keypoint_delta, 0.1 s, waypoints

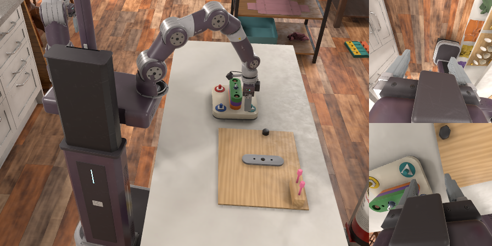R 300 1097 1443, 7 100 -1, -17 0 -99, 66. L -564 932 1822, 0 100 0, 98 0 -22, 94. Base. Camera 1219, 1 64 76, 100 -1 0

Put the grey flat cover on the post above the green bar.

R526526387492500501498499500 L500500499500499501500499501 B500500500
